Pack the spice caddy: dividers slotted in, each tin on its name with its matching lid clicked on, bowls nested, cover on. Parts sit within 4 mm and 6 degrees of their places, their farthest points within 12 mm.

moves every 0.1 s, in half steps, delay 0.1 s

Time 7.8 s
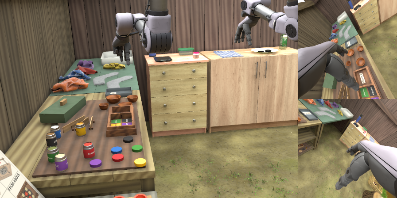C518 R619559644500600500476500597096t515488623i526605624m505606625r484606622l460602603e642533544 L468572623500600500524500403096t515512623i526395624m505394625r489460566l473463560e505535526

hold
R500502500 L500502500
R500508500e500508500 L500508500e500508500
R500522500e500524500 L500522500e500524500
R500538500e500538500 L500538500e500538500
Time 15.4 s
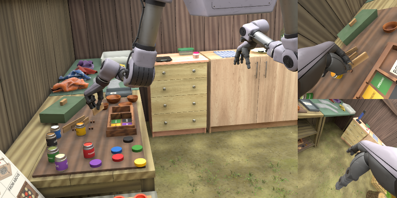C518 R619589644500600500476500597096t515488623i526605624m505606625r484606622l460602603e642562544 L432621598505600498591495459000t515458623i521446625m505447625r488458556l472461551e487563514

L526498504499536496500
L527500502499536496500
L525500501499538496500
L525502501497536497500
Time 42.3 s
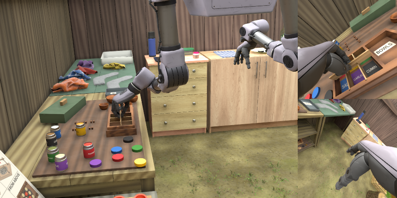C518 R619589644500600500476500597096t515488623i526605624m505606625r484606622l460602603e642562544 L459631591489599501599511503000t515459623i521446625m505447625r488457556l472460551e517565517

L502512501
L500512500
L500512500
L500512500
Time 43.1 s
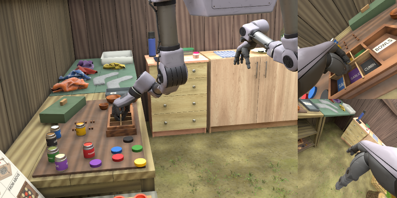C518 R619589644500600500476500597096t515488623i526605624m505606625r484606622l460602603e642562544 L459635591489599501599511503000t515459623i521446625m505447625r488457556l472460551e517565518

L500510500
L500506500i498523488m500519488
hold
hold
L500502500t504481492i499512495m500510495
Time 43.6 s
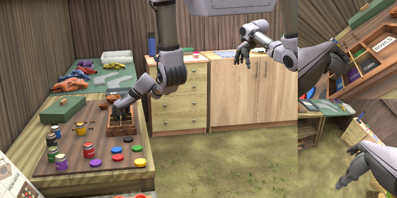C518 R619589644500600500476500597096t515488623i526605624m505606625r484606622l460602603e642562544 L459636591489599501599511503000t515459623i521446625m505447625r488457556l472460551e516565518

L500500500t500499500i500500501m500500501
Lt500501500i500499500m500499500
L500500500
Lt500500499i500499499m500499499
Lt500500499
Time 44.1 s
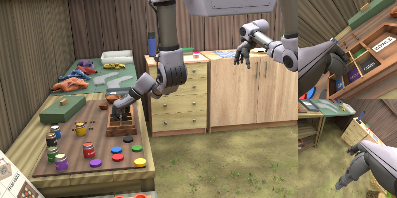C518 R619589644500600500476500597096t515488623i526605624m505606625r484606622l460602603e642562544 L459636591489599501599511503002t514462624i521444625m505445625r488457556l472460551e516565518

Lt500504500i500495500m500495500
L500496500t500507500i501494500m500493500r500502505l500501504
L500482500t500507501r500503506
L496468499t500503501i500498500m500498500r500502508l500501504
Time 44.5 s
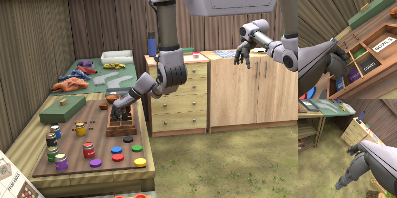C518 R619589644500600500476500597096t515488623i526605624m505606625r484606622l460602603e642562544 L459634591489599501599511503014t514468624i522439625m505439625r488459560l473461554e517565518

L477454493t501503501i500496500m500497500l500501504
L452448485499504498500t501506500i501493500m500494500r500500504l500501504
L425462477499506498500t500509500i501490500m500490500l500501503
L408484474499508496500t500511500i501490500m500489500
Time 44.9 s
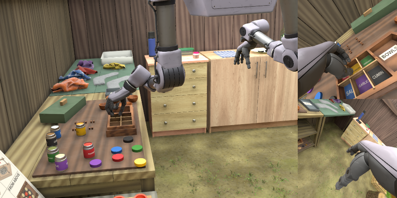C518 R619589644500600500476500597096t515488623i526605624m505606625r484606622l460602603e642562544 L450625588490600501600510501027t515474624i522432625m505432625r489460565l473462559e510565513

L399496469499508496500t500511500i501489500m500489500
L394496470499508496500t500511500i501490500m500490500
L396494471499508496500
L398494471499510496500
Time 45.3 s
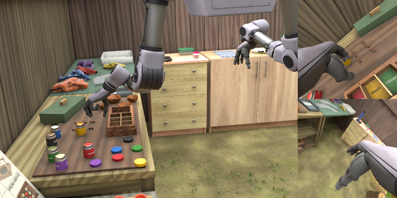C518 R619589644500600500476500597096t515488623i526605624m505606625r484606622l460602603e642562544 L428624582494600501600506494052t515487624i524420625m505420625r489460566l473462559e490563507

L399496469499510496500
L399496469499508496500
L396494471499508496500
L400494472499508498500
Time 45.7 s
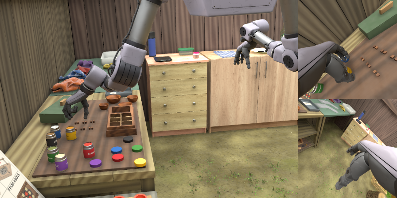C518 R619589644500600500476500597096t515488623i526605624m505606625r484606622l460602603e642562544 L409624577498600500599502488054t515488624i524419625m505419625r489460566l473462559e476558504

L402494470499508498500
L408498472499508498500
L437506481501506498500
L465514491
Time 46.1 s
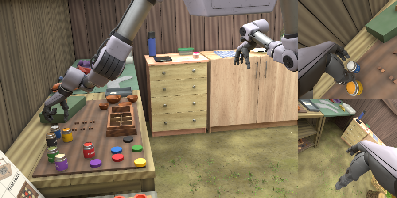C518 R619589644500600500476500597096t515488623i526605624m505606625r484606622l460602603e642562544 L387623571500600500598500482054t515488624i524419625m505419625r489460566l473462559e461550505

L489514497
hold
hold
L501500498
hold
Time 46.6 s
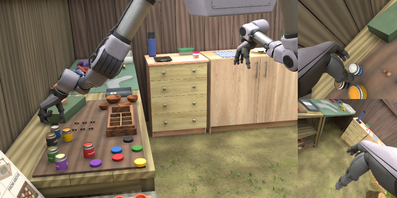C518 R619589644500600500476500597096t515488623i526605624m505606625r484606622l460602603e642562544 L386625571500600500598500482054t515488624i524419625m505419625r489460566l473462559e461550506

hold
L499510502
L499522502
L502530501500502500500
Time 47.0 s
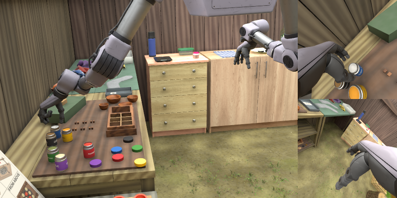C518 R619589644500600500476500597096t515488623i526605624m505606625r484606622l460602603e642562544 L386627571500600500598500482054t515488624i524419625m505419625r489460566l473462559e461551508

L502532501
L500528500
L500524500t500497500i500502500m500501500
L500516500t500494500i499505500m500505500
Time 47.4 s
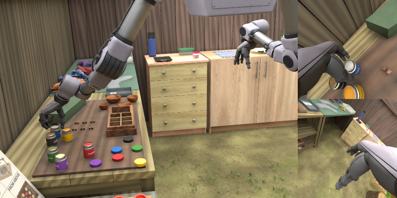C518 R619589644500600500476500597096t515488623i526605624m505606625r484606622l460602603e642562544 L386633571500600500598500481054t515488624i524419625m505419625r489460566l473462559e463552513

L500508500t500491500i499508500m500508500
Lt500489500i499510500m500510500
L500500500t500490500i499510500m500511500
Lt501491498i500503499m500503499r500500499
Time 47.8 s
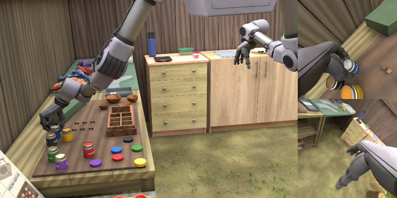C518 R619589644500600500476500597096t515488623i526605624m505606625r484606622l460602603e642562544 L386635571500600500598500481039t515480625i523427625m505427625r489460566l473462559e464553514

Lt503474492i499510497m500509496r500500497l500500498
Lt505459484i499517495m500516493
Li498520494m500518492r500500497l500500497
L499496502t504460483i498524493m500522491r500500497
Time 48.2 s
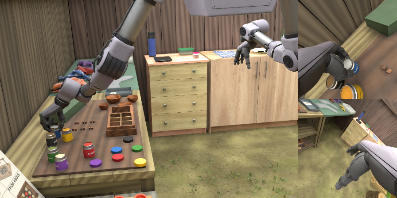C518 R619589644500600500476500597096t515488623i526605624m505606625r484606622l460602603e642562544 L386635571500600500598500481035t515477624i523426625m505427625r489460563l473462557e464553513

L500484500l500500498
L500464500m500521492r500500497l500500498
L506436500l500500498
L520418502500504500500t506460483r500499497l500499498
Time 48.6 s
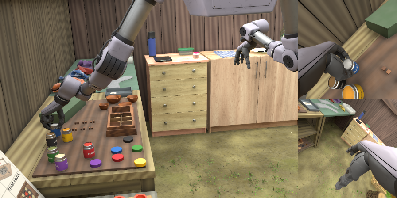C518 R619589644500600500476500597096t515488623i526605624m505606625r484606622l460602603e642562544 L386629571500600500598500481035t514477624i523427625m505427625r489460560l473462555e462551507

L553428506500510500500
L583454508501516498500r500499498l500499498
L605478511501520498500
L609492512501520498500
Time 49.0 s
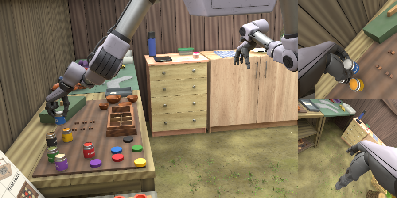C518 R619589644500600500476500597096t515488623i526605624m505606625r484606622l460602603e642562544 L399616572500600500596500473035t514477624i523427625m505427625r488459557l473461552e463549493

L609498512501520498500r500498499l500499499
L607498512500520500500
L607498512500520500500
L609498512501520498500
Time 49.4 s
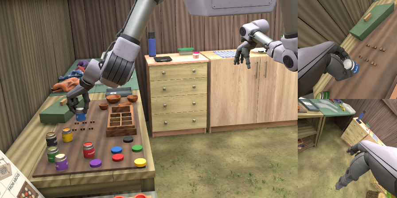C518 R619589644500600500476500597096t515488623i526605624m505606625r484606622l460602603e642562544 L422615574499600500591501459035t514477624i523427625m505427625r488457556l472460551e476554487

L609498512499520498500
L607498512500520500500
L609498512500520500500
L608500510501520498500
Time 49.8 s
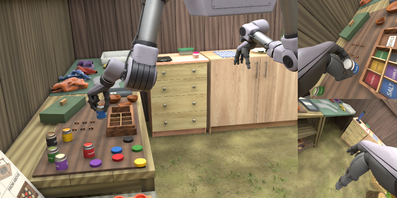C518 R619589644500600500476500597096t515488623i526605624m505606625r484606622l460602603e642562544 L446615576499600500584501446035t514477624i523427625m505427625r488457556l472460551e497559486

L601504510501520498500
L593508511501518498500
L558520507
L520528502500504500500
